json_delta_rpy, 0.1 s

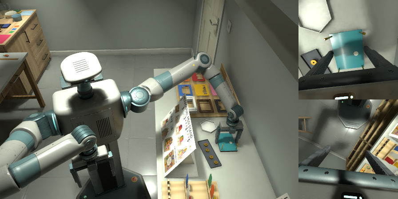R 359 -44 336, 0 0 -100, 0 100 0, 128. L 205 758 17, 0 0 -100, 34 94 0, 115. Base. Camera 927 -5 1227, -70 25 -67, 36 93 -3

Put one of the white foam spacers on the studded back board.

{"left": {"position": {"x": 0.1, "y": -0.4, "z": 15.6}}}
